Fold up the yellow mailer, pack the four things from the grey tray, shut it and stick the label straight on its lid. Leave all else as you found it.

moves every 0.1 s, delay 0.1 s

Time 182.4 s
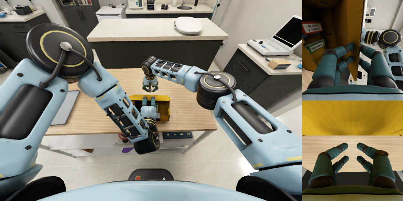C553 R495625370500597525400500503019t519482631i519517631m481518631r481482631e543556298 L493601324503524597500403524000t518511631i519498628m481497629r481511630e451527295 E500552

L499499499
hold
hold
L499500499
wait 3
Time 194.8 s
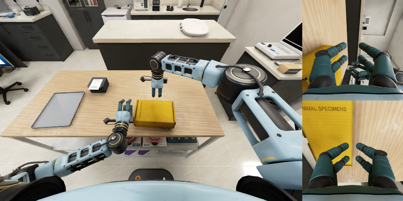C553 R504619353500600501504499600016t519484631i519516631m481515631r481484631e558551301 L462615330501517599500401517027t519522631i519479631m481479631r481522631e392603244 E500552

hold
hold
L502498497
hold
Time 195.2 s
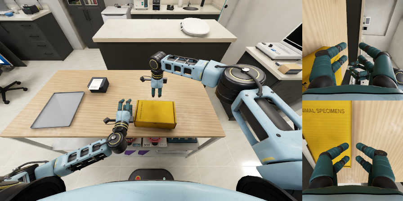C553 R504619353500600500504500600016t519484631i519516631m481515631r481484631e558551299 L462615330501517599500401517027t519522631i519479631m481479631r481522631e393603243 E500552

hold
hold
L478503510501500500500
L457506519
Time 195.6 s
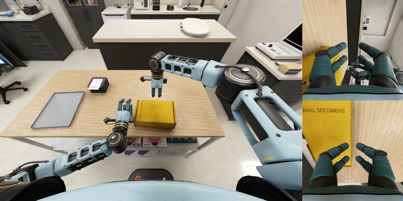C553 R504619353500600500504500600016t519484631i519516631m481515631r481484631e558551299 L462615330501517599500401517027t519522631i519479631m481479631r481522631e393603243 E500552

L438509528502500500500
L432509531502500500500
L431510532503500500500
L431509531
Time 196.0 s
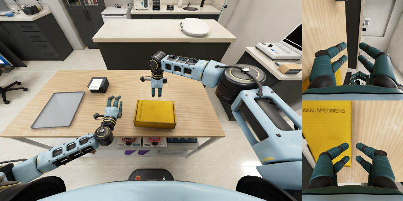C553 R504619353500600500504500600016t519484631i519516631m481515631r481484631e558551299 L444618340501515599500401515027t519522631i519479631m481479631r481522631e384593242 E500552

L432510531502500500500
L432509531502499500500
L431509531502499500500
L431509531502499501500
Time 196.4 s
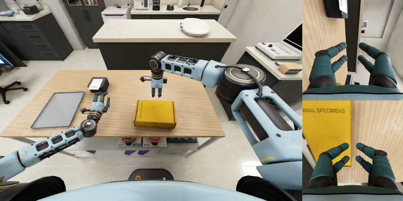C553 R504619353500600500504500600016t519484631i519516631m481515631r481484631e558551299 L421622351501512599499401512027t519522631i519479631m481479631r481522631e377584241 E500552

L431510531502500501500
L434513530502500501500
L445526525503499500500e512516515
L460539517503499500500
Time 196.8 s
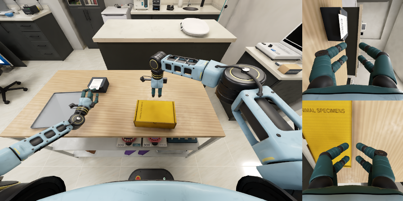C553 R504619353500600500504500600016t519484631i519516631m481515631r481484631e558551299 L398625362502509600500400509027t519522631i519479631m481479631r481522631e376582243 E500552

L479536509
hold
hold
hold
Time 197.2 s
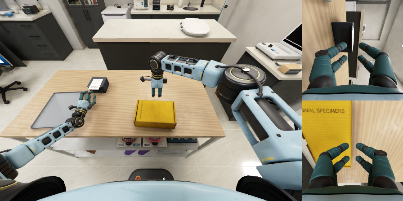C553 R504619353500600500504500600016t519484631i519516631m481515631r481484631e559551299 L390636365501507600500400507027t519522631i519479631m481479631r481522631e381588247 E500552

hold
hold
hold
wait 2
L502498499
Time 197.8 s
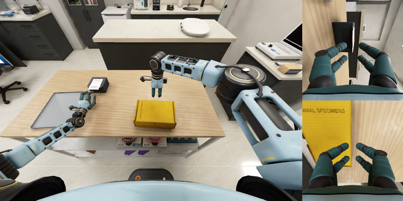C553 R504619353500600500504500600016t519484631i519516631m481515631r481484631e558551299 L391636365501507600500400507027t519522631i519479631m481479631r481522631e381588247 E500552

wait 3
L500500509t500495500i500504500m500504500r500494500
L500501519
L499501527t500495500i500504500m500504500
L499501529t500498499i500504499m500504499r500496498
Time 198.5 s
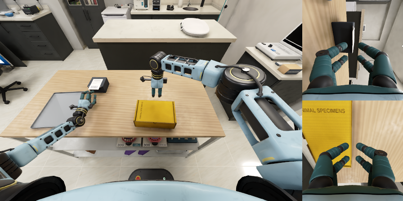C553 R504619353500600500504500600016t519484631i519516631m481515631r481484631e558551299 L391636368501507600500400507021t519518631i519481631m481481631r481518631e383589249 E500552

L499501525t500492497i500512496m500512496r500488495
L500500521t500498499i500503499m500503499r500496498
L500499517t500493498i500510496m500510496r500489496
L501499515t500500502i500500502m500500502r500501503
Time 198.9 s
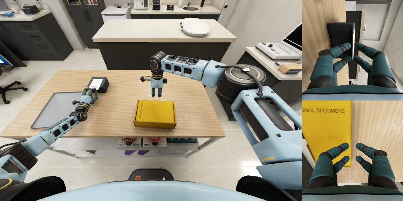C553 R504619353500600500504500600016t519484631i519516631m481515631r481484631e558551299 L390637377501507600500400507007t519512629i519489629m481489629r481510628e387592257 E500552

L501498510t500499502
Lt500499502i500499503m500498503r500507503
Lt500496500i500502501m500502501
Lt500495500i500504501m500503501
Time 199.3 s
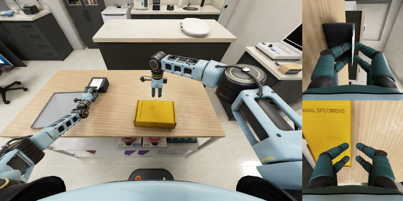C553 R504619353500600500504500600016t519484631i519516631m481515631r481484631e558551299 L390637381501507600500400507005t519511631i519489630m481489630r481511631e390592261 E500552

Lt500495500i500504500m500504500
Lt500496500i500505500m500504500
Lt500498498i500505498m500504498r500495498
Lt500492495i500514493m500512494r500485494
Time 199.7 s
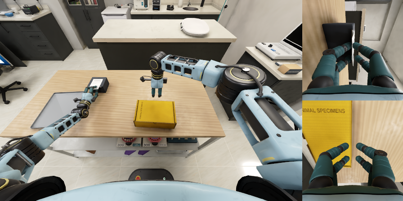C553 R504619353500600500504500600016t519484631i519516631m481515631r481484631e558551299 L390637381501507600500400507000t519507631i519492631m481493631r481514631e390592261 E500552

L501499499t500486492i500522487m500520488r500477489
L501498498t500484492i500523486m500520488r500479489
L501493496m500520488r500482491
L501486494t500485492
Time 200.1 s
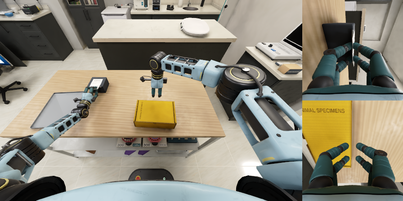C553 R504619352500600500504500600016t519484631i519516631m481515631r481484631e558551299 L390637381501507600500400507000t519506630i519495630m481496629r481507629e390592261 E500552

L502478491
L506470489
L517460488499500500500
L532454484497500500500e482488477
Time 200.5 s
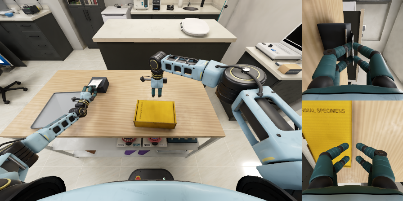C553 R504619353500600500504500600016t519484631i519516631m481515631r481484631e558551299 L390631379501507600500400507000t519505630i519495630m481496629r481508629e386590257 E500552

L547461474497501500500
L555475462497502500500
L558489452497503500500
L558496448
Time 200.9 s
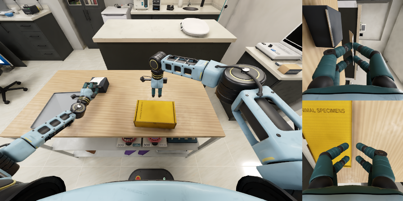C553 R504619353500600500504500600016t519484631i519516631m481515631r481484631e558551299 L402619372501510599500401510000t519505630i519495630m481496629r481508629e380586249 E500552

L557498447498502501500
L557499447
L557499447498502500500
L557499447
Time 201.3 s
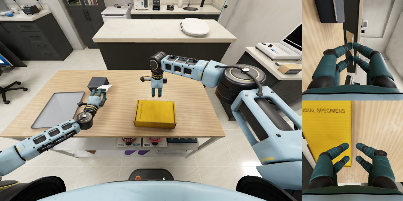C553 R504619353500600500504500600016t519484631i519516631m481515631r481484631e558551299 L421618355503513599501401513000t519505630i519495630m481496629r481508629e377583243 E500552

L557499447499502500500
L557499447499502500500
L557499447
L557498448499501500500
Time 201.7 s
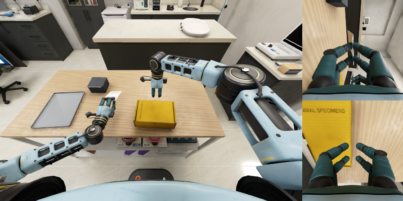C553 R504619353500600500504500600016t519484631i519516631m481515631r481484631e558551299 L439618338505516599501401515000t519505630i519495630m481496629r481508629e378587239 E500552

L560499453498501500500
L564499461498501500500
L569501474498501500500
L573501486497501500500e559547509
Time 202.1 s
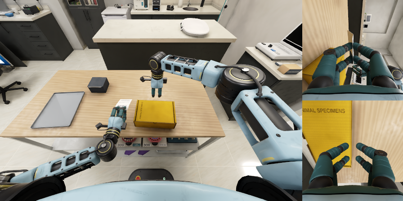C553 R504619353500600500504500600016t519484631i519516631m481515631r481484631e558551300 L458618322506518598501402518000t519505630i519495630m481496629r481508629e386598236 E500552

L576502494497501500500e567543515
L578502497497501500500
L578502498497501500500
L574502498497501500500
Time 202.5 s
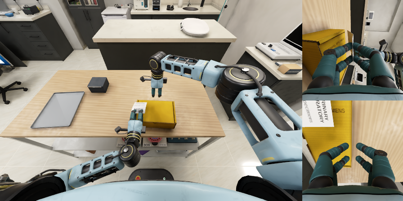C553 R504619353500600500504500600016t519484631i519516631m481515631r481484631e558551299 L482619318506521598501402521000t519505630i519495630m481496629r481508629e407612239 E500552

L553501498497501500500
L529500499
L510500499
hold
